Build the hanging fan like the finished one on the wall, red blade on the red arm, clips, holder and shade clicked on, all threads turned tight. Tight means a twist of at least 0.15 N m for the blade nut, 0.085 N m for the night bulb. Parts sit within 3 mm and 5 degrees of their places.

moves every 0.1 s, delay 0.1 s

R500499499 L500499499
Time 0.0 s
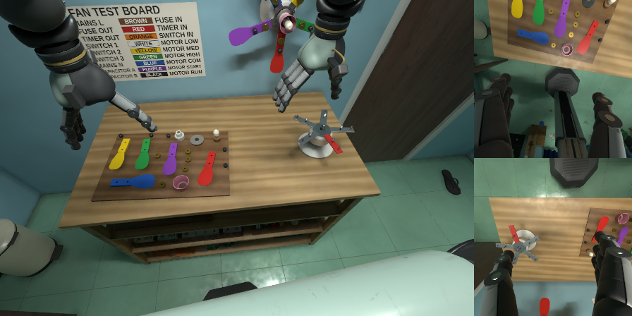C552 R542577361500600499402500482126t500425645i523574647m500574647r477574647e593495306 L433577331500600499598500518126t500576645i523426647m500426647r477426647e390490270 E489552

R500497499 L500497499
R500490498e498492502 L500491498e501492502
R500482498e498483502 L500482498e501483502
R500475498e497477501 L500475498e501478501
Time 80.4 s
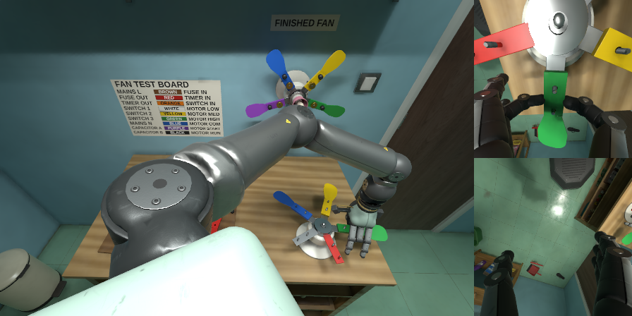C542 R631580221499600499457500590126t500425645i523574647m500574647r477574647e591498158 L596669342500600497519503598025t500524628i523423645m500481630r477420645e530564352 E564542

Lt500501500m500500501r500499500
Lm500499500r500499500
L498499500t500501500
L498497500t500502500m500499499
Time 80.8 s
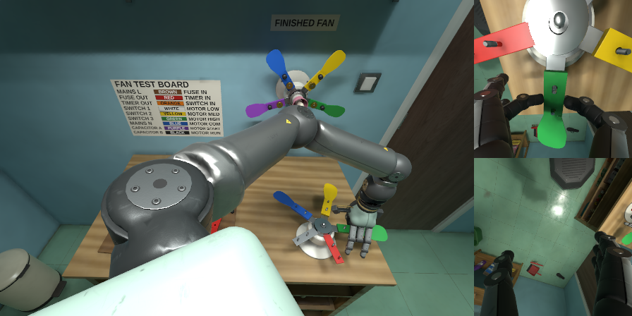C542 R631580221499600499457500590126t500425645i523574647m500574647r477574647e591498158 L596669342500600497518503598028t500525628i523423645m500479631r477420645e530564352 E564542

L494486501t500504500m500498499
L487475504500501500500t500507500i500492496m500492499r500493496
L469477513500508500500i500484491m500492500r500488493
L451486521500516501500t500503501i500483490r500487492
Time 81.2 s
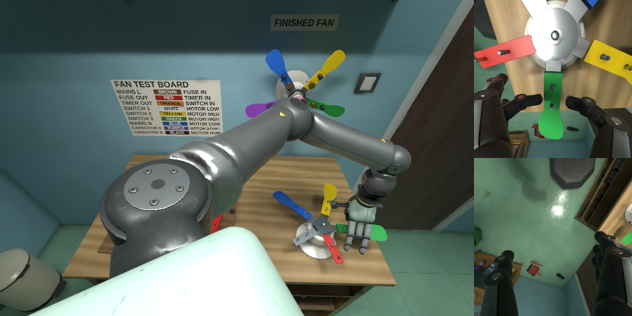C542 R631580221499600499457500590126t500425645i523574647m500574647r477574647e591498158 L592662344501600497520503598036t500529628i523420644m500475630r477417643e526561355 E564542

L439494527500521501500i500484490r500488492
L436499528500522500500i500488491m500499500r500490492
L437502527500521500500i500492494r500491492
L437503525500520501500r500493494e448494515
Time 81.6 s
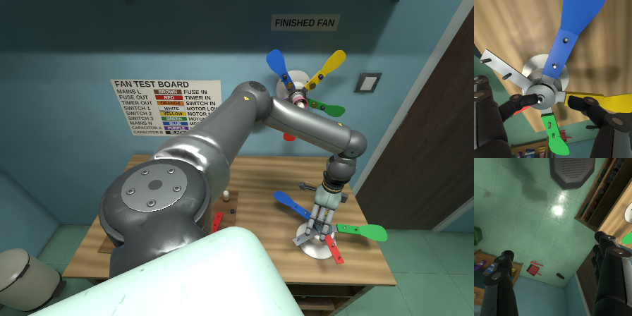C542 R631580221499600499457500590126t500425645i523574647m500574647r477574647e591498157 L567660356500600498549502587042t500531629i523400632m500471631r477403634e505557367 E564542

L437503523500519501500i500496496e448494511
L437503521500519500500i500498498e445496507
L434504519500519501500i500498498
L433505517500518501500i500497497
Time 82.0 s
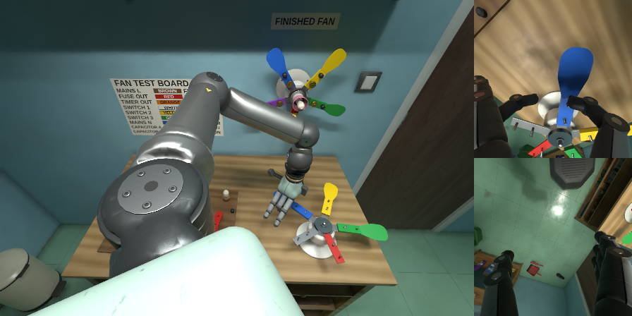C542 R631579221499600499457500590126t500425645i523574647m500574647r477574647e591497158 L540661367499600498572502570042t500531629i523400631m500471631r477397629e480554373 E564542

L434507515500517500500
L433508513500516500500
L433509511500516501500
L434509509500516501500
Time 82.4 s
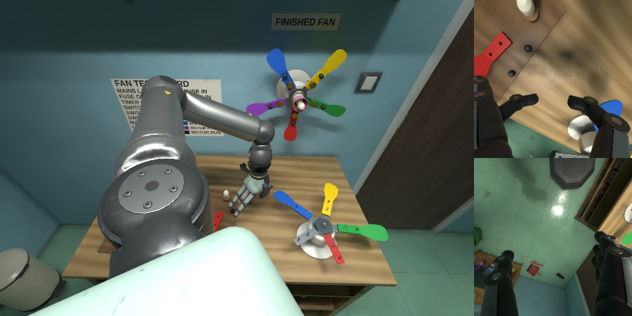C542 R631579221499600499457500590126t500425645i523574647m500574647r477574647e592497158 L512664374498600498587503550042t500531629i523400631m500471631r477397629e453554370 E564542

L433510509500515500500
L433510508501515500500
L433509508501515500500
L433509509500515500500e462496472
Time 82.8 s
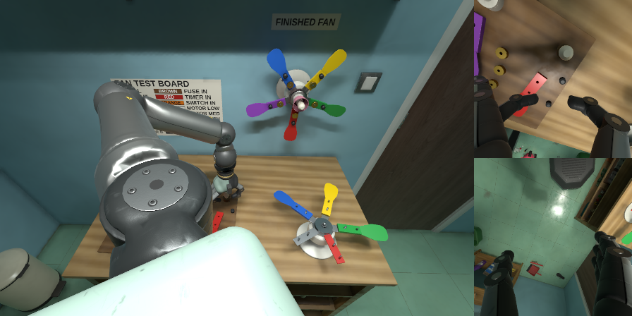C542 R631580221499600499457500590126t500425645i523574647m500574647r477574647e592497158 L483669378497600499596503528042t500531629i523400631m500471631r477397629e431554360 E564542

L435509509500515500500e468498474
L436510508501516500500
L437510507501516501500
L447510507501515500500e487494487
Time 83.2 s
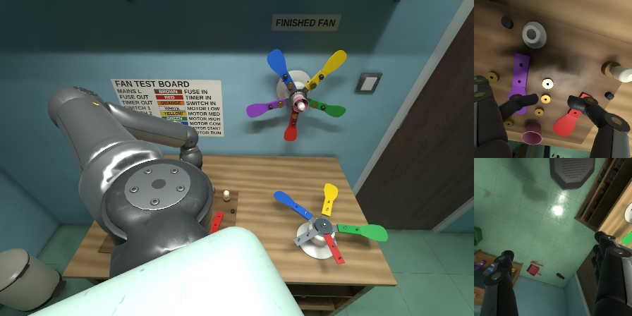C542 R632580221499600499457500590126t500425645i523574647m500574647r477574647e592498158 L454674383497600500600503505042t500531629i523400631m500471631r477397629e416552349 E564542

L459514505500512500500e493500494
L470517504500508500500e502502502
L484517502e505505507
L495514500
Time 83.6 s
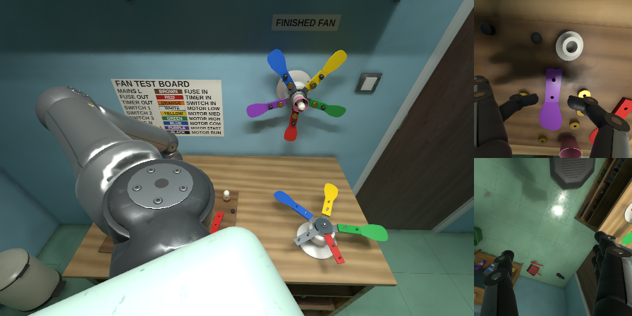C542 R632580221499600499457500590126t500425645i523574647m500574647r477574647e592498158 L438680386497600500599503490042t500531629i523400631m500471631r477397629e413550346 E564542

L500507500
L500502499501500500500
L499499498
hold
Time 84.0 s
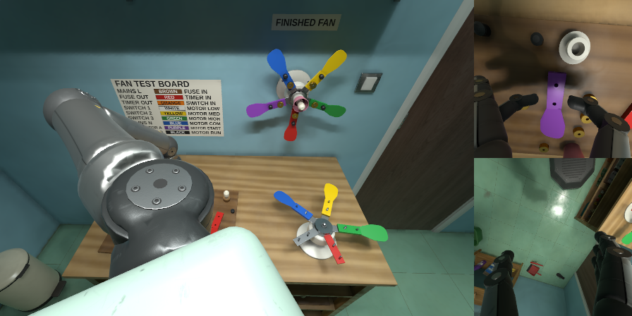C542 R632580221499600499457500590126t500425645i523574647m500574647r477574647e592498158 L437684386497600500599503490042t500531629i523400631m500471631r477397629e414552347 E564542

hold
hold
L501499499
L501499498
hold
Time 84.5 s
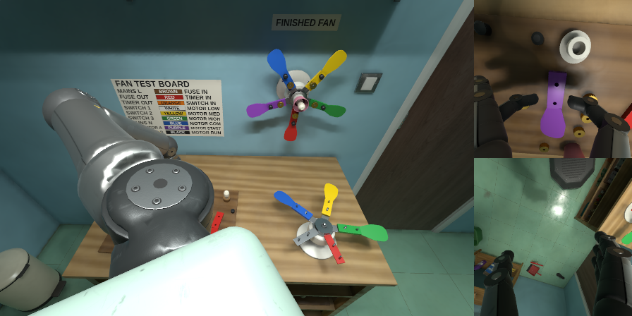C542 R632580221499600499457500590126t500425645i523574647m500574647r477574647e592498158 L438683386497600501599503490042t500531629i523400631m500471631r477397629e414552347 E564542

hold
hold
L500500499
L501502498
L501503498
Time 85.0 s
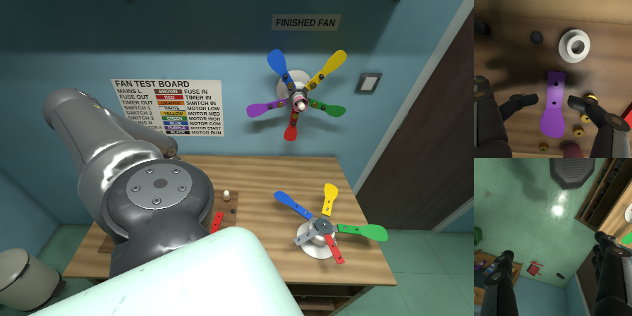C542 R632580221499600499457500590126t500425645i523574647m500574647r477574647e592498158 L438684386497600501599503490042t500531629i523400631m500471631r477397629e414552347 E564542

L501504498
L501504498e507498507
L500504498e508498509
L499504499e508498508
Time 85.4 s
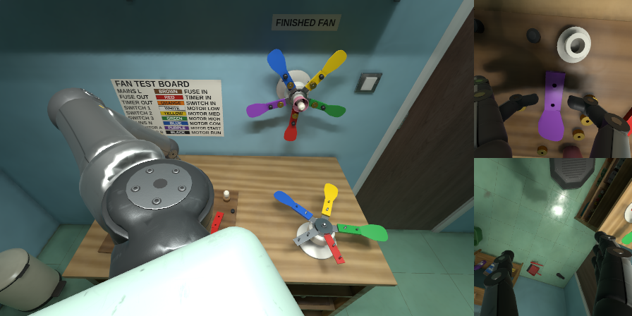C542 R632580221499600499457500590126t500425645i523574647m500574647r477574647e592498158 L438686385497600500599503490042t500531629i523400631m500471631r477397629e416552349 E564542

L500504499e507499507
L500503499e507498507
L499503499e507498507
L500504499e508499507
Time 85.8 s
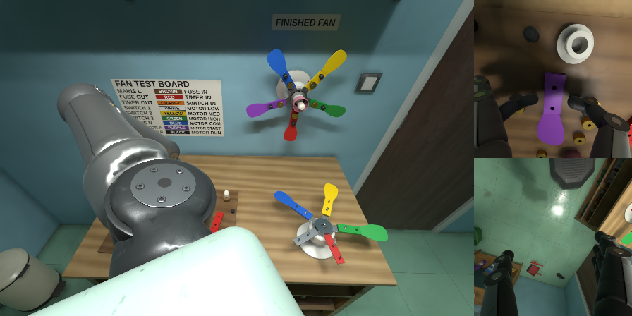C542 R632580221499600499457500590126t500425645i523574647m500574647r477574647e592498158 L438688385497600500599503490042t500531629i523400631m500471631r477397629e419551352 E564542

L500504499e508500507
L499504499e507500506
L500504499e508500506
Le506499505
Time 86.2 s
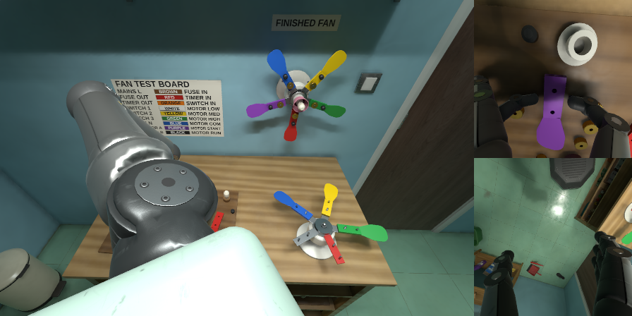C542 R632580221499600499457500590126t500425645i523574647m500574647r477574647e592498158 L438690385497600500599503490042t500531629i523400631m500471631r477397629e422551355 E564542

L499499499e500502501
hold
hold
hold
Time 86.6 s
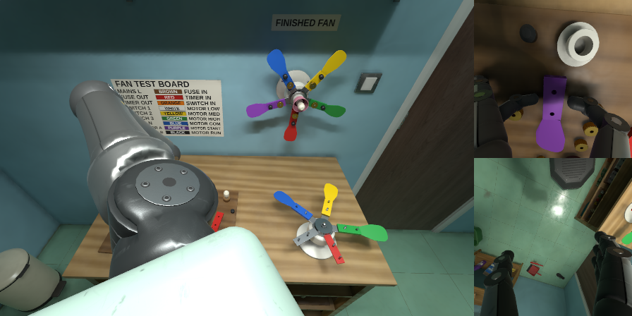C542 R631580221499600499457500590126t500425645i523574647m500574647r477574647e592498158 L438691385497600500599503490042t500530629i523400631m500471631r477397629e422551355 E564542

hold
hold
L500499498
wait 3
L499499499500501500500t500496500i500498498m500503500
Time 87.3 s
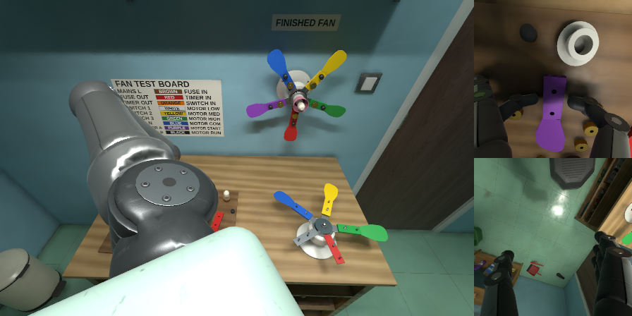C542 R632580221499600499457500590126t500425645i523574647m500574647r477574647e592498158 L438691385497600500599503490042t500530629i523400631m500471631r477397629e423551355 E564542

Lt500493500m500507500e503497503
L499499499t500489500m500510500
Lt500489500m500512500
Lt500491500m500505500
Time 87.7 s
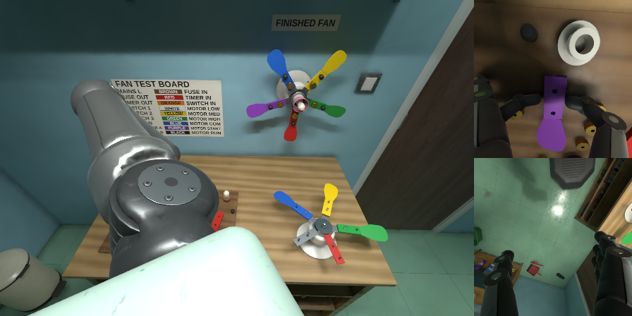C542 R632580221499600499457500590126t500425645i523574647m500574647r477574647e592498158 L438691385497600500599503489032t500526629i523400632m500476631r477397629e423551355 E564542

Lt500504500m500502499
Lt500502498i500499499m500506496r500504503
Lt500500497i500503502m500511494r500506505
Lt500497497i500506504r500506505
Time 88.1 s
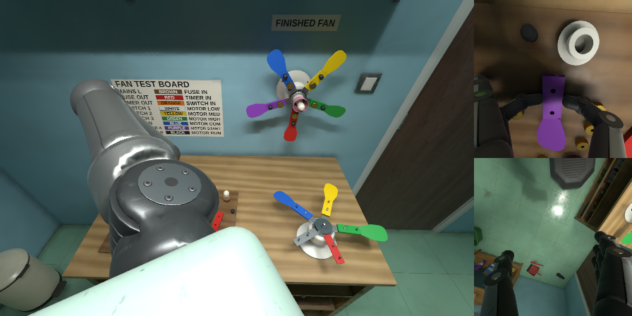C542 R631580221499600499457500590126t500425645i523574647m500574647r477574647e592498158 L438691385497600500599503489027t500524629i523401632m500479631r477398629e423551356 E564542

Lt500493497i500506505m500510496r500506505
L500497499500501500500i500505504m500509497r500506505
Re500500501 L501485498i500505503r500507505e495491496
L505472498i500504503r500507504e490483491
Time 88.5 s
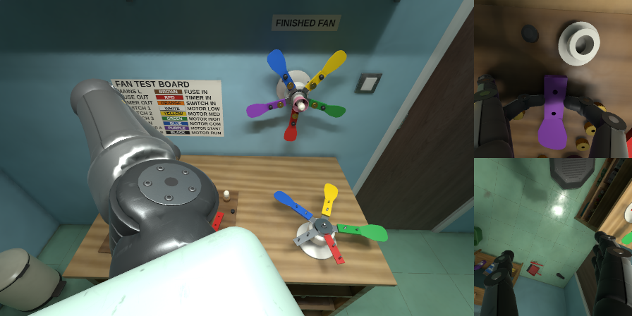C542 R632580221499600499457500590126t500425645i523574647m500574647r477574647e592498158 L438690385497600501599503489025t500524628i523406637m500481629r477405635e423550355 E564542

L519462499500503500500r500507504e488483489
L537459501500507500500i500504503r500507504e492487492
L551466502500510500500i500502501r500507504e504497503
L561474503500512500500r500507504e514504512
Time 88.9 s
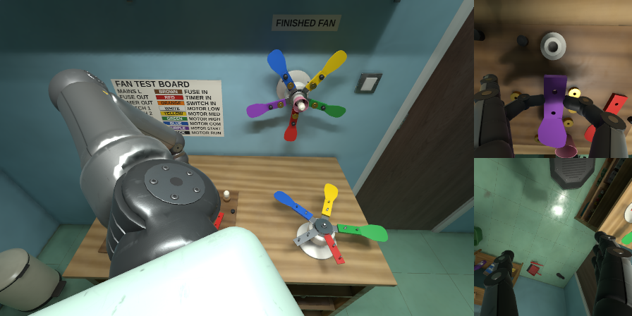C542 R632580221499600499457500590126t500425645i523574647m500574647r477574647e593498158 L447676385497600501599503483025t500524628i523410640m500481630r477413640e419543351 E564542

L567478503500514500500r500507503e520511517
L566480501500514500500
L566481496500513500500
L562483489500513500500
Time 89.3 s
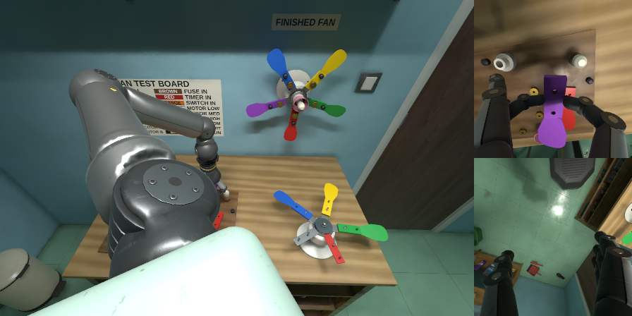C542 R632580221499600499457500590126t500425645i523574647m500574647r477574647e592497158 L474665386497600502593503464025t500524628i523416643m500481630r477421644e426546357 E564542

L563484482500514500500
L562487477500514500500
L559490471500514500500
L556493465500514500500
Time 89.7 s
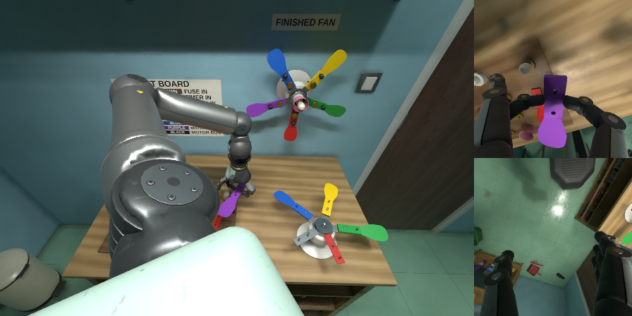C542 R631580221499600499457500590126t500425645i523574647m500574647r477574647e592497158 L502659380497600502584503446025t500524628i523416643m500481630r477422645e440552366 E564542

L554495460500515500500e551511515
L552496456500515500500e555509512
L550495456500515500500
L549497453500516500500
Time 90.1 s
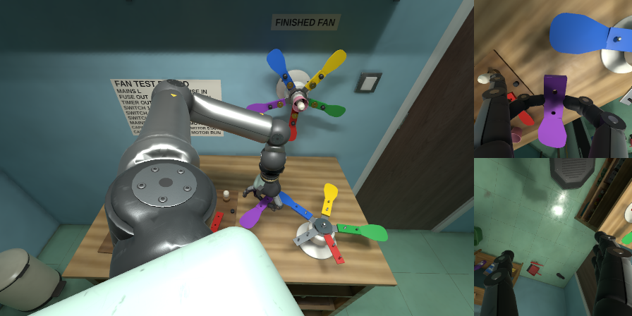C542 R631580221499600499457500590126t500425645i523574647m500574647r477574647e592497158 L525658363498600503570503429025t500524628i523416643m500481630r477422645e460558371 E564542

L546498456500515500500e561503501
L542498461500513500500e559492498
L535499469500511500500e551491495
L526502475500508500500e542493493
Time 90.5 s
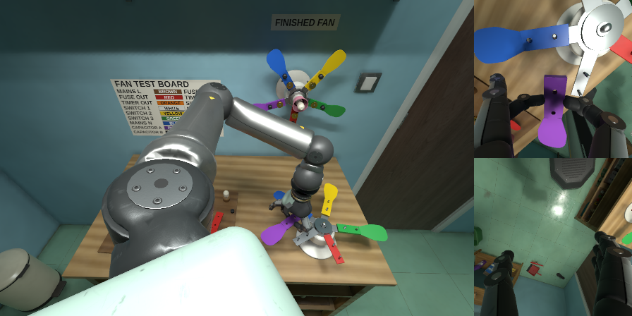C542 R631580221499600499457500590126t500425645i523574647m500574647r477574647e591497158 L545657345498600503553503415025t500524628i523416643m500481630r477422645e486559372 E564542

L516506484500505500500e528498494
L508508492500503499500e516498496
Le508500498
L499501499
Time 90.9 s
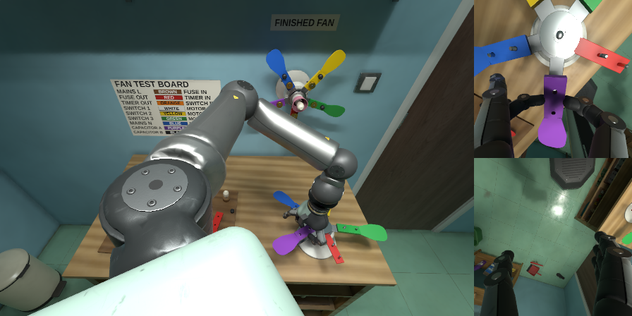C542 R631580221499600499457500590126t500425645i523574647m500574647r477574647e591497158 L554660337498600503545503411025t500524628i523416643m500481630r477422645e498557370 E564542

hold
hold
hold
hold
hold
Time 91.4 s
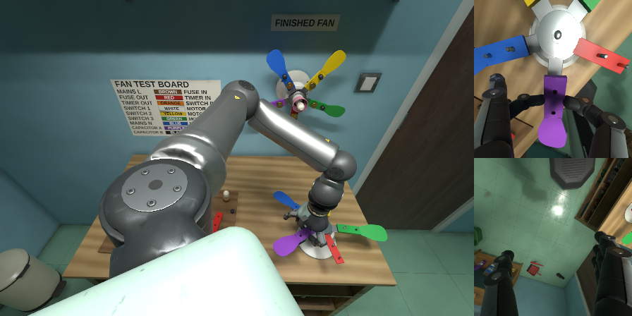C542 R631580221499600499457500590126t500425645i523574647m500574647r477574647e591498158 L554660337499600503545503411025t500524628i523416643m500481630r477422645e498557370 E564542

hold
hold
L499499500
hold
L499499500
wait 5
L499500499499501501500
L499502500497502502500
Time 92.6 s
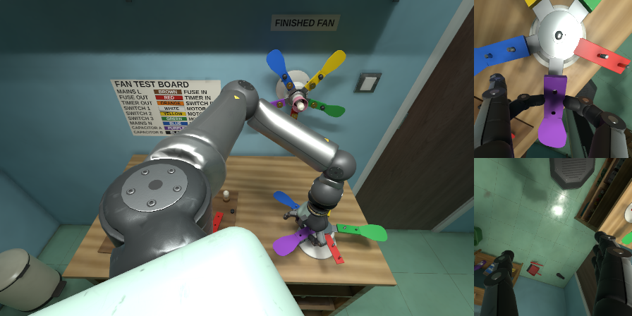C542 R631580221499600499457500590126t500425645i523574647m500574647r477574647e591498158 L554660337499600503544503410025t500524628i523416643m500481630r477422645e498557370 E564542

L499504501497501502500
L499504501
L499504499499500501500
L499504499
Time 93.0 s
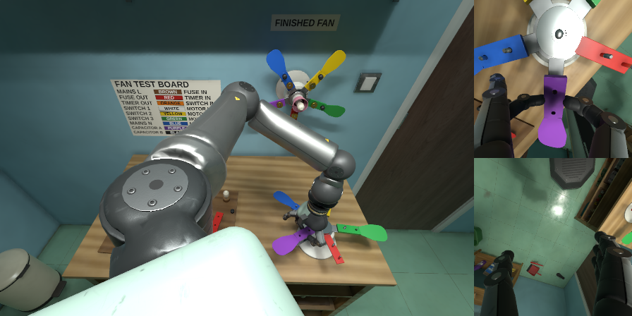C542 R631580221499600499457500590126t500425645i523574647m500574647r477574647e591498158 L554662337496600499543501410025t500524628i523416643m500481630r477422645e499558369 E564542

L499505499
L499505499
L500505499
L500504500
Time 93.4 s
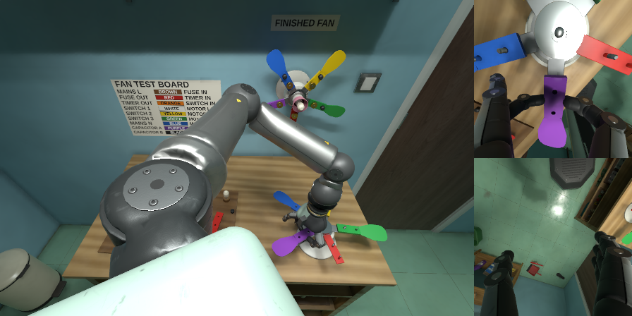C542 R631580221499600499457500590126t500425645i523574647m500574647r477574647e591498158 L554665337496600499543501410025t500524628i523416643m500481630r477422645e499559369 E564542

L499504500
L499504499
L499504499
L499505500
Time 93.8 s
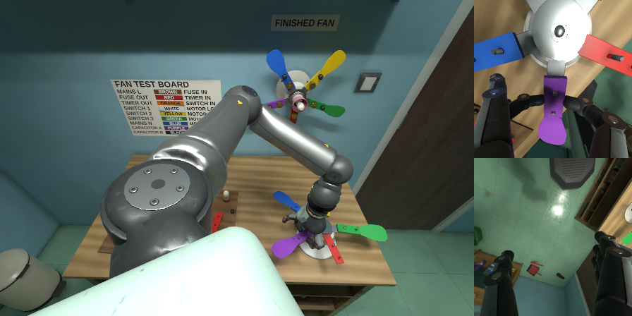C542 R631580221499600499457500590126t500425645i523574647m500574647r477574647e591498158 L554667337496600499543501410025t500524628i523416643m500481630r477422645e500560369 E564542

L499504500
hold
hold
hold
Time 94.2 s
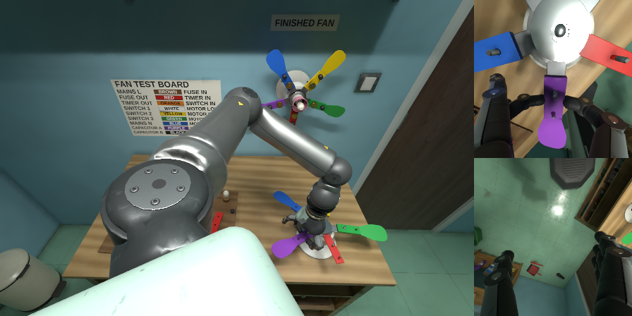C542 R631580221499600499457500590126t500425645i523574647m500574647r477574647e591498158 L554668337496600499543501410025t500524628i523416643m500481630r477422645e500561369 E564542

Lt500497499i500497499m500505499
L499499499500499500500t500499500i500499500m500501500
Lt500501500m500499500
Li500502501
Lt500501499m500499499
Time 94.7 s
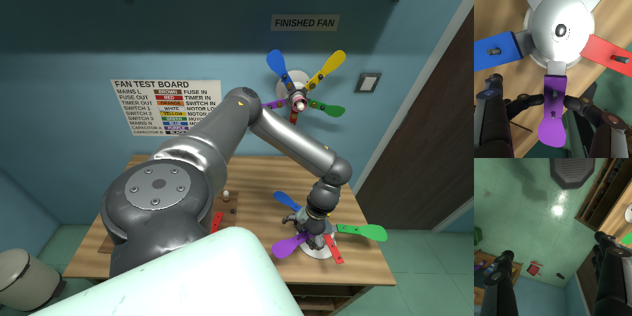C542 R631580221499600499457500590126t500425645i523574647m500574647r477574647e591498158 L554668337496600499544501410027t500525629i523415643m500480631r477422645e500561369 E564542

L499497500t500502499i500501500m500499499r500498499
L496487501t500505500i500496498m500494499r500494497
L491477503500496499500t500509501i500488492m500492500r500485492
L480479507501478499500t500505501i500487492r500483490
